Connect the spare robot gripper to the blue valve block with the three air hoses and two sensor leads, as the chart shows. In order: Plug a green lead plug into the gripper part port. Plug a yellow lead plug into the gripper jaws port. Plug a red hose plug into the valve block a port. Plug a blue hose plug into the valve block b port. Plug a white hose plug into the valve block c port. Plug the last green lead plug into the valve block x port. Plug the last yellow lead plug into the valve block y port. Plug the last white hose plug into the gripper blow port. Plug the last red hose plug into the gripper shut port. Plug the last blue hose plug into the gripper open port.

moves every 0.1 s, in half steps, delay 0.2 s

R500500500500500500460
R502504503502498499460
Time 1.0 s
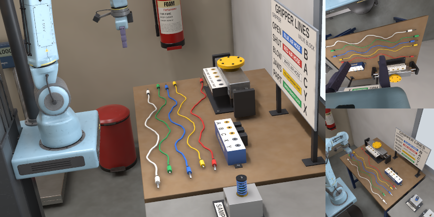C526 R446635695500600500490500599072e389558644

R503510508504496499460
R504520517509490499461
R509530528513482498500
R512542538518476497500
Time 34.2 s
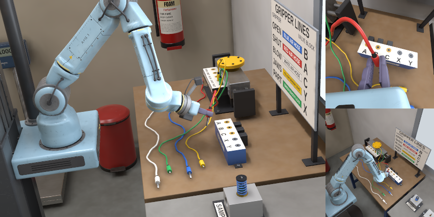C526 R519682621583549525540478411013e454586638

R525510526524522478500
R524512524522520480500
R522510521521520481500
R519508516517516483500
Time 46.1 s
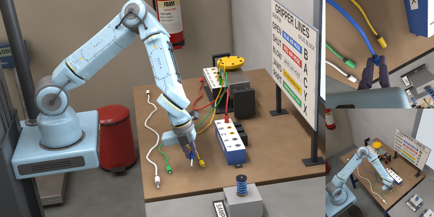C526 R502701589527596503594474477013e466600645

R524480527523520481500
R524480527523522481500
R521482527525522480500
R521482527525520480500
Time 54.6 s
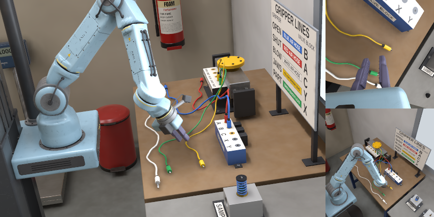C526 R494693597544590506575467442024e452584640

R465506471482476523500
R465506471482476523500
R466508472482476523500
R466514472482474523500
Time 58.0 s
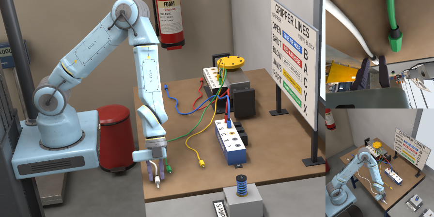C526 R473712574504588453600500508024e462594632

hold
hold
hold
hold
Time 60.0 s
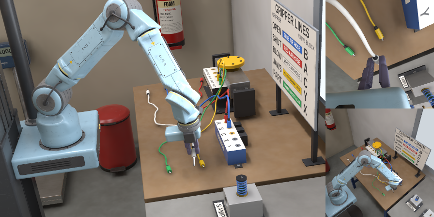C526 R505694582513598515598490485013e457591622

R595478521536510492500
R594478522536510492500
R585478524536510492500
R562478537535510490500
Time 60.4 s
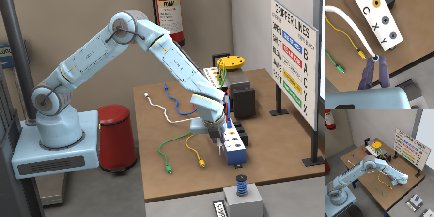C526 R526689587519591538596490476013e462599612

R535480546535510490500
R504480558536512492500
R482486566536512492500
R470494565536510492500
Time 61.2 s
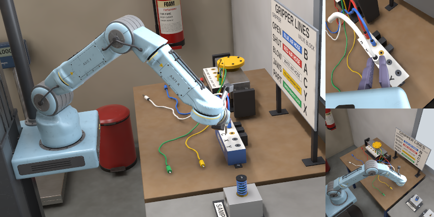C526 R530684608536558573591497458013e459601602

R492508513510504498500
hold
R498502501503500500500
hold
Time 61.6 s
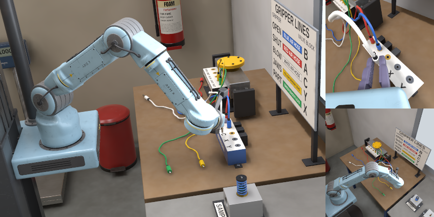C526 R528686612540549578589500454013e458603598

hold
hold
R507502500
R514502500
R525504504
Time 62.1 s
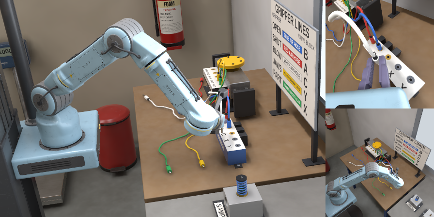C526 R528686612540548578589500455013e458603598

R532506507
R528508509
R521508510
R513508508
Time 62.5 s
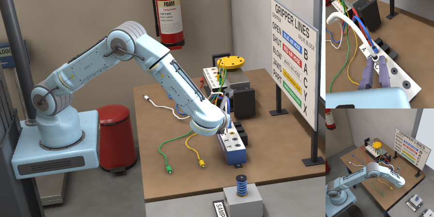C526 R533687613540548578589500455013e461606598

R506512505
R501514502
R500514500
R500510500
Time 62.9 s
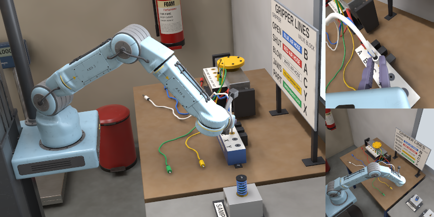C526 R536689615540548578589500454013e463609599

R500506500
hold
hold
hold
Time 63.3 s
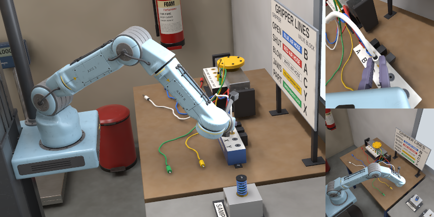C526 R536691615540548578589500455013e464610599

hold
hold
R498508501
R498516501
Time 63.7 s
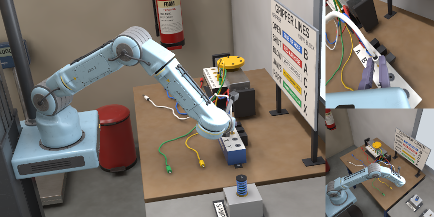C526 R536691615540548578589500455013e464610599

R498526501
R498532501
R498534501
R498540501
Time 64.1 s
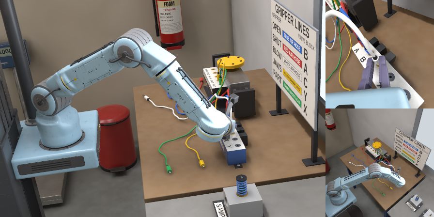C526 R536693615540547578589500454013e464612598

R498532501
R498524501
R498520501
R498512501
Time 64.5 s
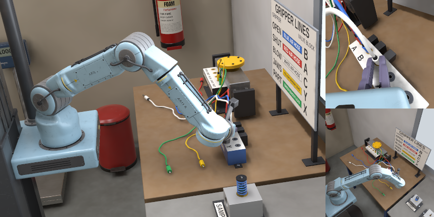C526 R536697615540546579589500455013e465615597

R498506501
R498502501
hold
hold
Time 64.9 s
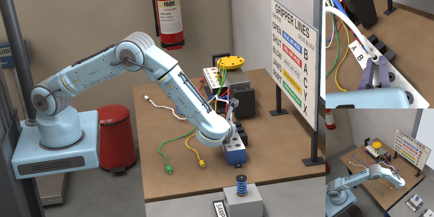C526 R536697615540547578589500454013e465614598

hold
R499502498498500501511
hold
hold
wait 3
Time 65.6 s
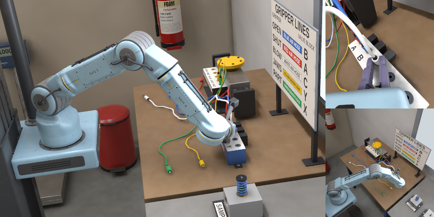C526 R536697615540548578589500454013e465614598

R498500501
hold
R498500497
R497498492
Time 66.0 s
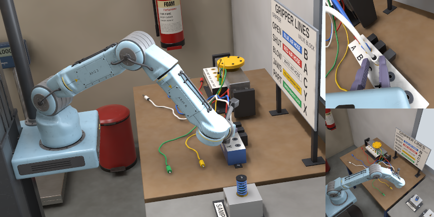C526 R536697615540548578589500454024e465614598

R492494479500498500500
R488490465498498501500
R484486455494496502500
R478480452487494502500
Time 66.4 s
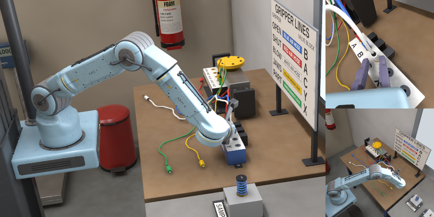C526 R535696612539549578589500455024e465614597

R474476455480492502500
R469478466472488502500
R465486478469486505500
R459496487467486506500
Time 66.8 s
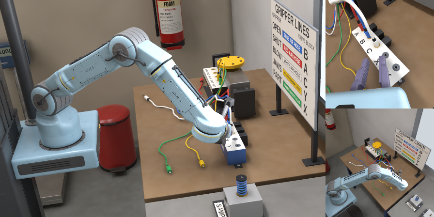C526 R530692602535558573591496460024e462610596

R453502492465484505500
R448506495465484505500
R446506496467486506500
R446506496467486506500
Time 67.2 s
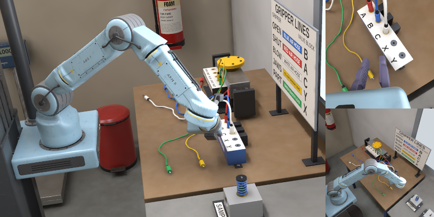C526 R521691599525576559596490472024e460601604

R446506496466484504500
R446508496466486504500
R447508493466486507500
R445506494466484507500
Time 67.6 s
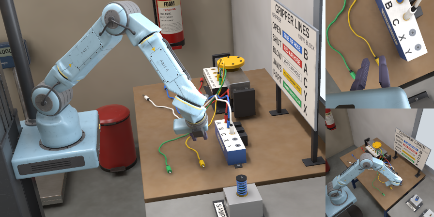C526 R507693597517591539598487487024e456591617

R448506495466486504500
R447508493466486504500
R451512493465486505500
R455520492466486507500
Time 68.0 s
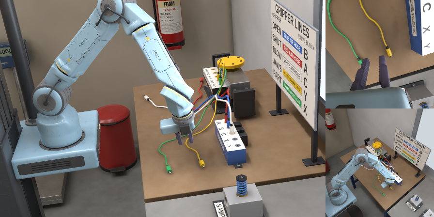C526 R497694596511598519599489500024e453586625

R458526493467486506500
R462534490466486504500
R466534490469486505500
R472530491472488505500
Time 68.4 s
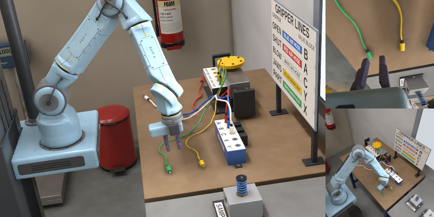C526 R486699593507599491599494514024e453584637

R478524493478490503500
R486516498485494503500
R493508497
R497504500497500500500
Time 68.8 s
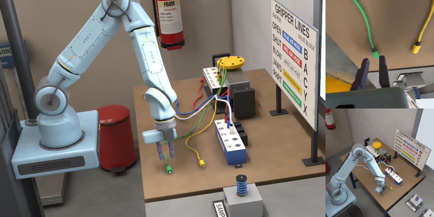C526 R482704592506597477598499522024e455587641

hold
hold
hold
hold
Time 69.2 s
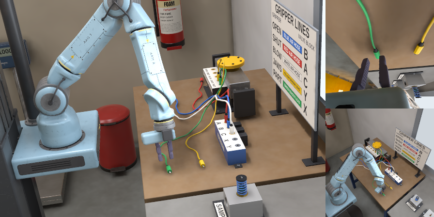C526 R481705592506597475597500522024e456587642

R500506497
R501512492500502500500
R502520486
R504526485500504500500
R502528486
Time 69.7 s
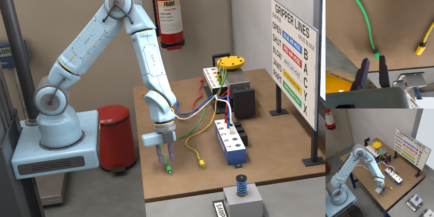C526 R482707590506597475598500521024e458589639

R501524492
R501516494
R500510497
hold
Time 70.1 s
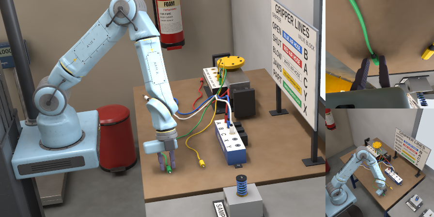C526 R482712588505597474598500520024e461592635

hold
R501500502500500500476
hold
hold
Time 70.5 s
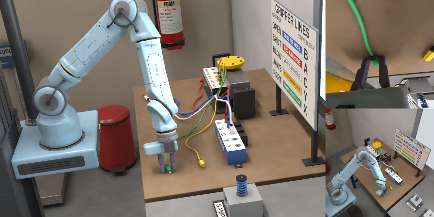C526 R482713588505597474598500520024e461593634

hold
hold
hold
hold
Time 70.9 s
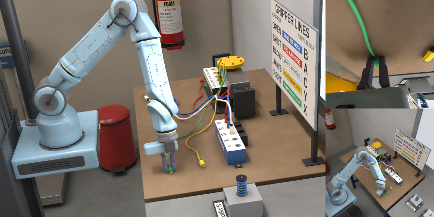C526 R482713588505597474598500520013e461593635

hold
R500496500503502498500
R501490502507506495500
R501484502511510492500
R502478503516514489500
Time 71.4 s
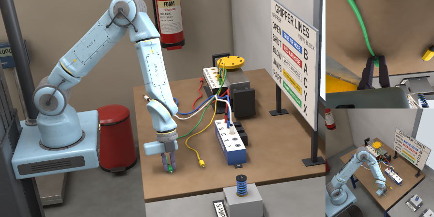C526 R482712588506597476598498519013e460592634

R502472503520518486500e454466442
R506468505525522483500e447464435
R511470505526522482500
R519476506525522480500
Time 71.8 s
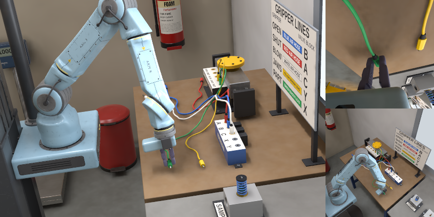C526 R483707589513598487599488506013e454586625

R526482509523522481500
R532484507525522480500
R536486509526522482500e477502450
R537488508526522482500e480504453
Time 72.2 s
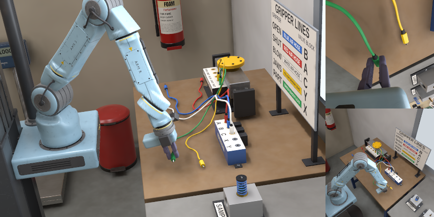C526 R488702591527596504595474483013e443582610

R538488510525522480500e479508449
R537488508525524480500e477510446
R536488506523524481500
R537488508523522481500e487512460
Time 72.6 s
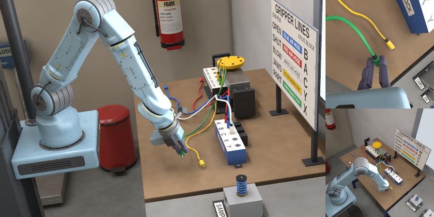C526 R495700592540590515587467464013e440582602

R532488507525520483500e514508502
R532488507523520484500e529506528
R533488506520520483500e524508520
R534488503521522481500e514510502
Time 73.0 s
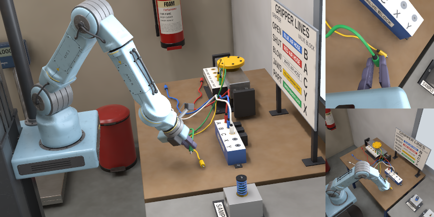C526 R503697595556580523574465442013e440585598

R535486505523522481500e510512493
R536486506523522481500e516514499
R535488505523522481500e523514508
R535486505523522481500e526514513
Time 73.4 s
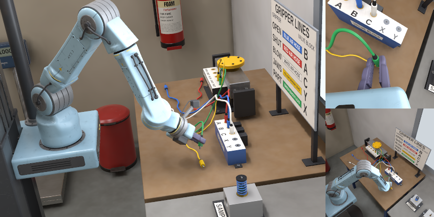C526 R511694596570567526558468425013e443587598

R535486505523522481500e529516517
R535488505523522481500e530516518
R535490505523524481500e531520520
R534492503523524481500e529522514
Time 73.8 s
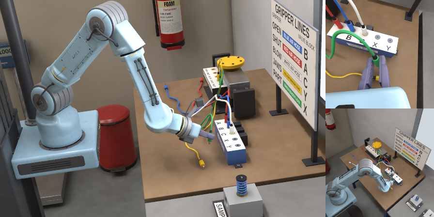C526 R518691597581554524543475413013e448590601

R532498504523522481500e525526497
R532504504523522481500e520530483
R529506504522520482500e518532480
R525508504520518483500
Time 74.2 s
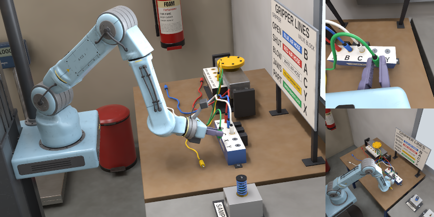C526 R525690598591538518524487404013e454594603

R518506502516514489500
R511504502510508493500
R507502503505504497500
hold
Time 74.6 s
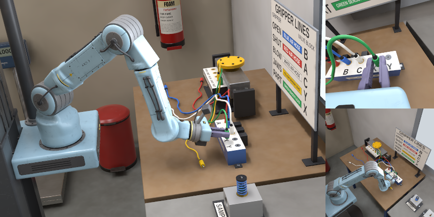C526 R530691599596526511512499401013e457601599

hold
hold
hold
hold
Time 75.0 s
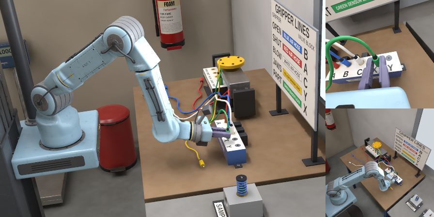C526 R531692599596525510510500401013e458602599

hold
hold
hold
hold
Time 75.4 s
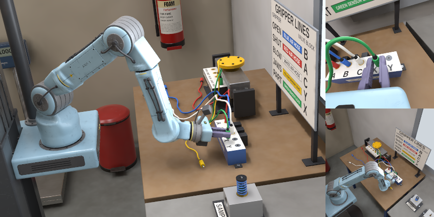C526 R531692599596525510510500401013e458602599

hold
R503500505
R509500513e512502521
R518502519e520504535
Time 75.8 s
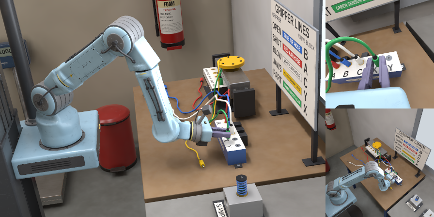C526 R531692599596525510510500401013e458602599

R525504519e520508532
R521508512
R515510507
R508514504
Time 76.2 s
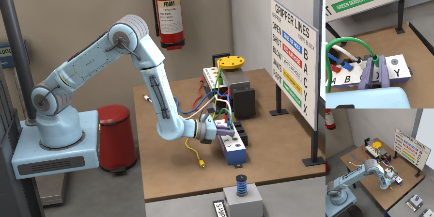C526 R535692603596525510510500401013e461603605

R503518500
R499522498500500500500
R500526500
R500526500
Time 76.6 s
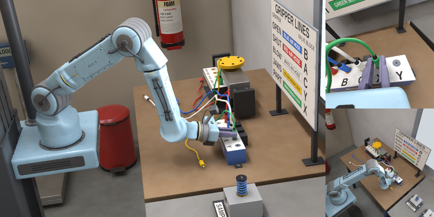C526 R537695603597524510511500401013e464606605

hold
R500514500
R500508500
R500504500
